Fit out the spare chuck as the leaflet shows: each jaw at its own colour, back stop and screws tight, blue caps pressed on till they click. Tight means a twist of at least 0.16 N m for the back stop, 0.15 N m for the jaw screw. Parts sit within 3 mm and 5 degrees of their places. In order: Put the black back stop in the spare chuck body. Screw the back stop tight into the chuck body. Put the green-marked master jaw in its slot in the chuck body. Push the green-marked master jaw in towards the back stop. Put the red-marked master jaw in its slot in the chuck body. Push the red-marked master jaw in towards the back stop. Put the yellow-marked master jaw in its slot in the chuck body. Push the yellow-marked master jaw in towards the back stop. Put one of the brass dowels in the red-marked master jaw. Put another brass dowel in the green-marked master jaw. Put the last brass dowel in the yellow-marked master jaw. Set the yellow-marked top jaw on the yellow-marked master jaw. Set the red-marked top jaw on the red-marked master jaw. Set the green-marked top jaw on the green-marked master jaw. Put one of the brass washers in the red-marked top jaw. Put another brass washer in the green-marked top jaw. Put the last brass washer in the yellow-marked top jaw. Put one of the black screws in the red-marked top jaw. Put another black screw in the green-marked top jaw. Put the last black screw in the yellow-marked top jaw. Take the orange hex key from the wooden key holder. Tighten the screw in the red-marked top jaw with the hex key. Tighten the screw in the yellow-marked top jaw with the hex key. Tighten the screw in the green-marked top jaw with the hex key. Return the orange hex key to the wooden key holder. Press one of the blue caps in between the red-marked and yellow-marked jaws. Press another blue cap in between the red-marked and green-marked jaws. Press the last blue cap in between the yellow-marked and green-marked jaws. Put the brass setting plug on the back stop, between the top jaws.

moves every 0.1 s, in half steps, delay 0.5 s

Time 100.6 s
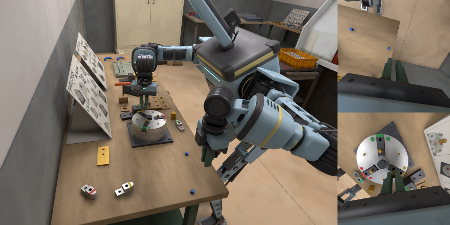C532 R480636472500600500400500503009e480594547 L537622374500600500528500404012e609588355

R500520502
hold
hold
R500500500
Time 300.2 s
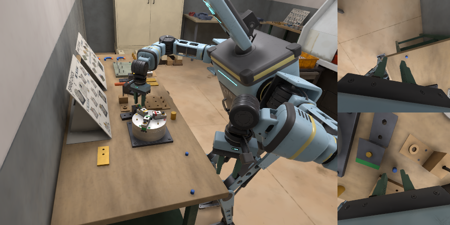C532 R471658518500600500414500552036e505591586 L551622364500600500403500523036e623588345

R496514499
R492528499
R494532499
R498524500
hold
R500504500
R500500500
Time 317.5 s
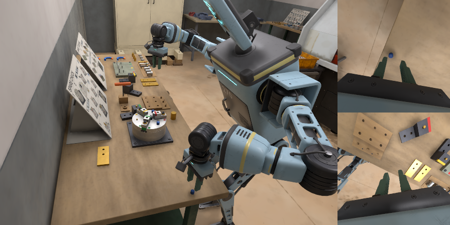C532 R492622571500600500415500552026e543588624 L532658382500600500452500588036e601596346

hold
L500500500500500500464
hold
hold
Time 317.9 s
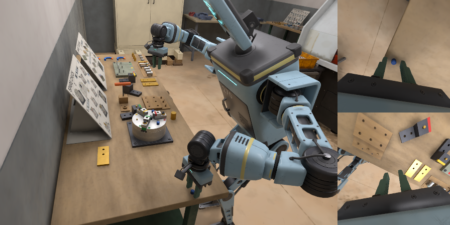C532 R492622571500600500415500552026e543588624 L532663379500600500452500588036e601597346

hold
hold
hold
hold
hold
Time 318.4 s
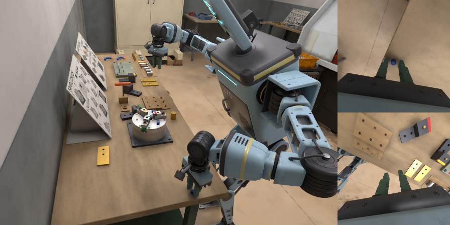C532 R492622571500600500415500552026e543588624 L532664379500600500452500588021e601597346

L500478500
L498452502
L490428512e490472500
L479418528
L464424549
L451440566
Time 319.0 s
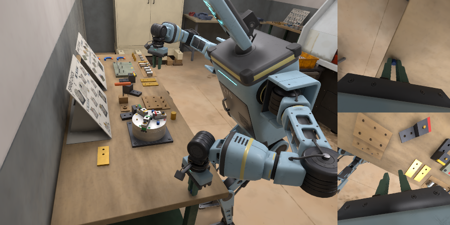C532 R492623571500600500415500552026e543588624 L532663379500600500452500588013e601597346

L443460577
L438474584
L436482586e406486543
L436484586e411484548
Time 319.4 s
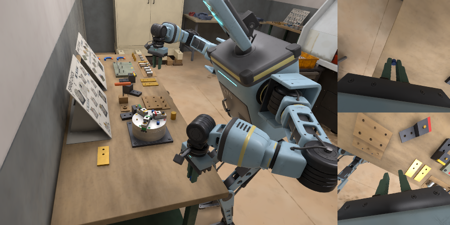C532 R492622571500600500415500552026e543588624 L529648383499600500452500588013e599593346

L436484586
L436484586
L438484586
L438482584
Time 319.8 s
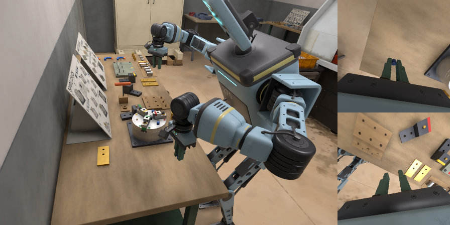C532 R492622571500600500415500552026e543588624 L517640401500600500452500588013e580590352

L436482584
L436484586
L436484586e441484590
L436482586498500502500e446482597
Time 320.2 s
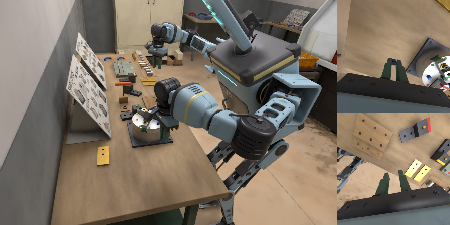C532 R492623571500600500415500552026e543588624 L503636419500600500452500588013e561587364

L436486586e453486602
L440494584
L453516565
L467536544
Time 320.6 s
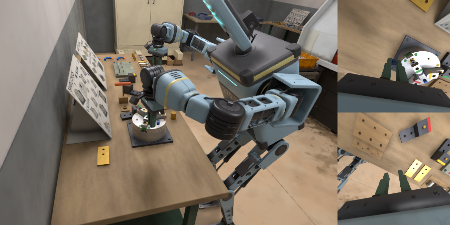C532 R492623571500600500415500552026e543588624 L490632438501600500452500588013e546585381

L481540520
L493530505
L500516498
hold
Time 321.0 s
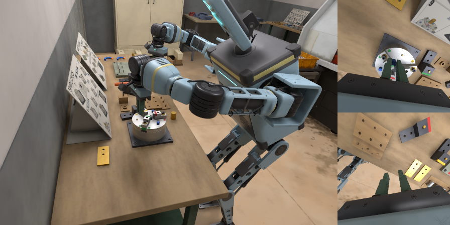C532 R492622571500600500415500552026e543588624 L477630456500600500452501588013e535582403

hold
hold
hold
hold
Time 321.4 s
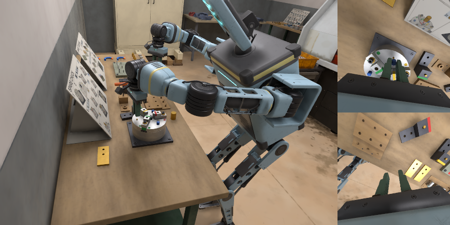C532 R492623571500600500415500552026e543588624 L473637460500600499452500588013e533586411

hold
L500512500
L500524502
L502526500
L500520500
L500518500
L500518500
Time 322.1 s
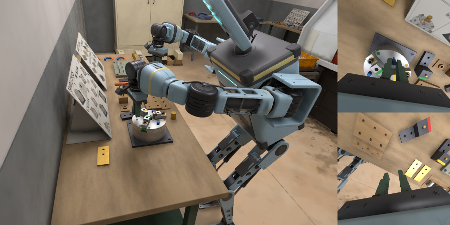C532 R492622571500600500415500552026e543588624 L473638460500600500452500588013e533586411

L500516500
L500514500
L500506500
L500498500
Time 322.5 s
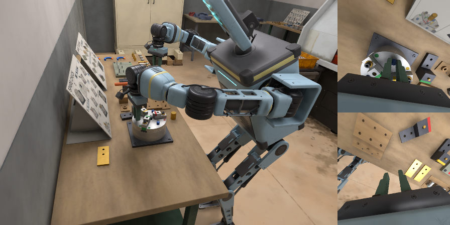C532 R492622571500600500415500552026e543588624 L473643460500600500452500588013e533589411

hold
L500496500
hold
hold
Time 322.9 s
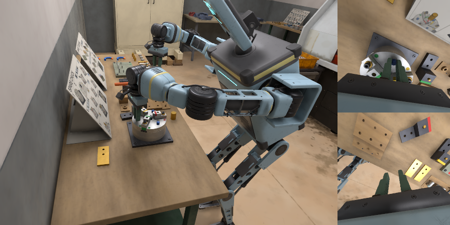C532 R492622571500600500415500552026e543588624 L474643460499600500452500588013e533589411

L500496500500500500513
hold
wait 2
L500502500
hold
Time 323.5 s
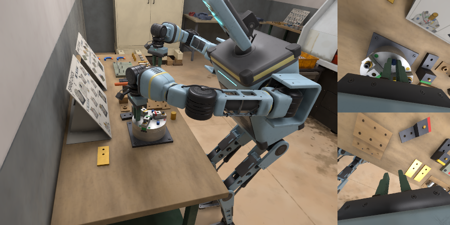C532 R491622571500600500415500552026e543588624 L474643460500600500452500588013e533589411

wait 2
R508506478500500500525 L500480500
R518514454 L503460495
R526522428 L520448474
R533528411e459486473 L540452450
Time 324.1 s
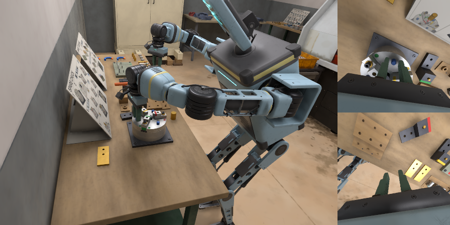C532 R492622571500600500415500552026e543588624 L474643460500600500452500588026e533589411

R537530400e449480464 L557464429
R538532396 L567476417
R541534397 L572488410
R539532398 L572490412
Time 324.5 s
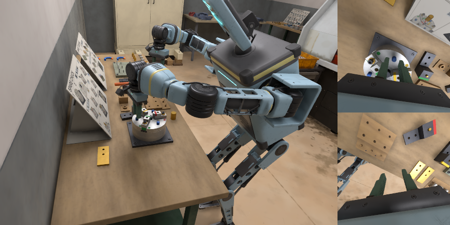C532 R494625564500600500415500552050e541588623 L474637459500600500452500588026e533587410

R539532398498498498500e430486427 L574492412
R539532398 L574492412
R539530398498500500500 L573492410
R539534398 L572492410
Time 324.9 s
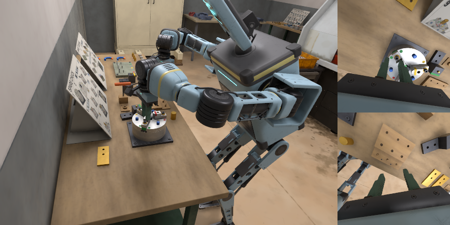C532 R502631543500600501415499552051e530584616 L487630444499600500452500588026e540583392

R538538402 L572492410e587500432
R533542413e456510402 L572492412e592498437
R524544439e472514434 L572490414e594502445
R512540465e485518462 L572490412e597504450
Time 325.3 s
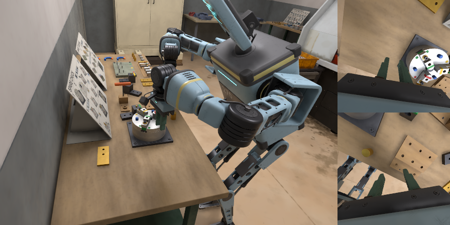C532 R510638521500600501414500552051e514582600 L502628425499600500452500588026e554583372

R506526489e494514489 L572494412e600508458
L572492414e602508468
R500500500498500500500 L572490412
L570492413
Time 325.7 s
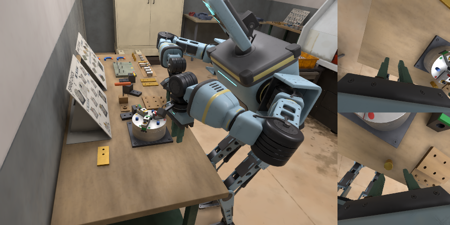C532 R517647501500600501415499552051e501584578 L517626405499600500452500588026e573583357

L568492415
L565492419
L554492436
L537494455
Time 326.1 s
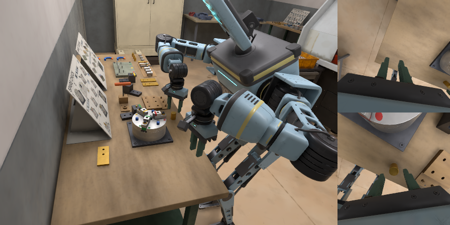C532 R518651499500600500415500552051e499586572 L533624387499600500452500588026e595585347

L518498476
hold
hold
hold
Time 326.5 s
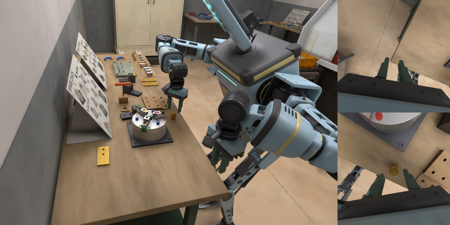C532 R518651498500600500415500552051e499587572 L546623370499600500452500588026e616588345

R498518500 L500500500
R498536502
R500540502
R500530500
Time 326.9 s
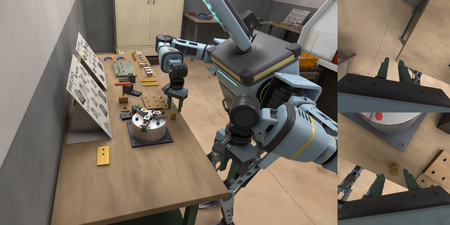C532 R518651499500600500415500552051e499587572 L551622364500600500452500588026e623589345

R500518498
R500506500
hold
R500498500500500500473
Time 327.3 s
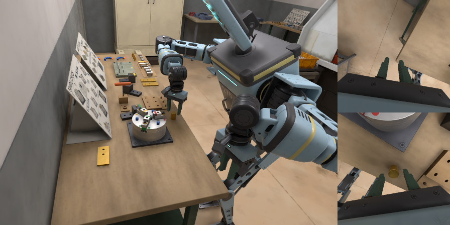C532 R518656499500600500415500552051e499589572 L551622364500600499452500588026e623589345

hold
hold
hold
hold
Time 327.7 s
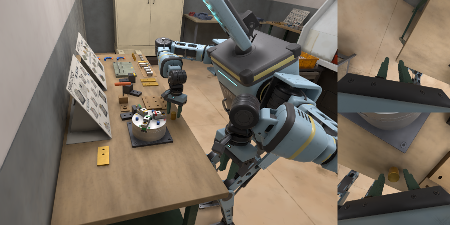C532 R518659499500600500415500552051e499592572 L551622364500600499452500588026e623589345

hold
R500480500500500500495
R498456500
R498428500e505456503
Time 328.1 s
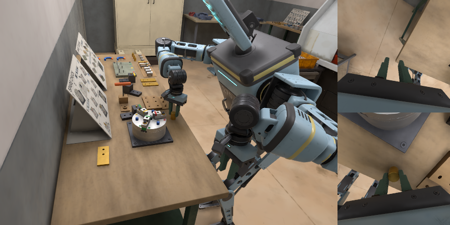C532 R518659499500600500415500552028e499591572 L551622364500600499452500588026e623589345

R497410496e505446503
R489404486e503442493
R477408474
R459424454
R445446439
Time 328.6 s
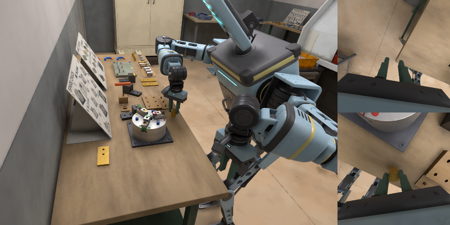C532 R518655499500600500415500552028e499589573 L551622364500600499452500588026e623589345

R437468428
R434480424
R432488423e495492424
R432490425500500502500
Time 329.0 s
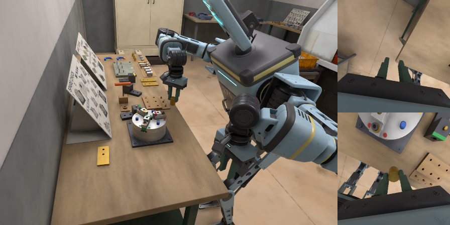C532 R514633495500600500415500552028e500578571 L551622364500600499452500588026e623589345

R439494432
R449500444
R467506465
R485510484
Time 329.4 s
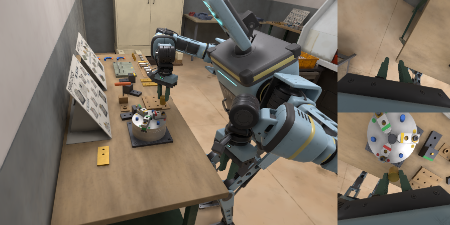C532 R501626479501600500415501552028e498575558 L551622364500600499452500588026e623589345

R495508495
hold
hold
hold
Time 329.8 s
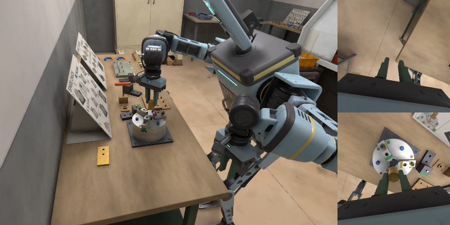C532 R489625466501600500415500552028e498575543 L551622364500600499452500588026e623588345

R500500502
hold
hold
hold
R502512500
